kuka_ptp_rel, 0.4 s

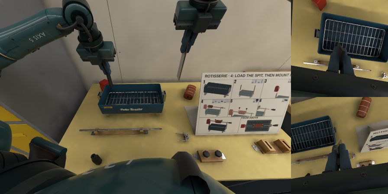R joints 112 11 -78 76 94 -99 -132, 503 10 372, 29 9 -95, 34 -94 1, 5. L joints 100 66 -76 118 -92 101 66, 433 300 272, 29 7 -95, 28 -96 1, 5. Torso joints 389. Base. Head 18 44. Camera 107 24 501, 68 22 -69, 31 -95 0

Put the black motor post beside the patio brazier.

R: PTP_REL {A1 -6.71, A2 -3.19, A3 -4.03, A4 -1.41, A5 -5.53, A6 6.72, A7 0.55}
R: GRIP(0.0)
L: PTP_REL {A1 -5.97, A2 10.85, A3 -1.67, A4 -1.31, A5 -4.78, A6 -6.72, A7 -10.23}
L: GRIP(0.0)
